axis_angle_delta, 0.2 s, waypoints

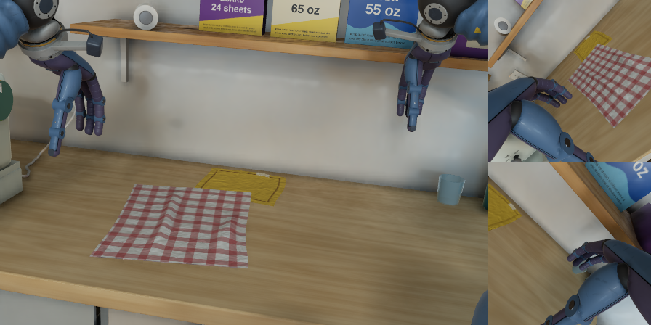R 837 91 255, 0 0 -100, 100 0 0, 115, tips 15 -24 140, 23 106 142, 6 107 142, -11 107 137. L 572 619 223, 0 0 -100, -100 0 0, 115, tips 15 23 140, 23 -107 142, 6 -107 142, -10 -107 137. Camera -184 230 469, 94 15 -31, 18 -98 7

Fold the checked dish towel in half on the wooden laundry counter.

right position: -0.2 1.8 -0.5; rotation: -0.14 0.12 0.98 0.5; gripper: 9.8; thumb: 0.0 1.0 0.1; index: 0.0 -1.0 0.0; middle: 0.0 -1.0 0.0; ring: 0.0 -1.0 0.0
left position: 1.3 0.0 -0.4; rotation: -0.12 0.13 0.98 0.5; gripper: 9.7; thumb: 0.0 -1.0 0.1; index: 0.0 1.0 0.0; middle: 0.0 1.0 0.0; ring: 0.0 1.0 0.0
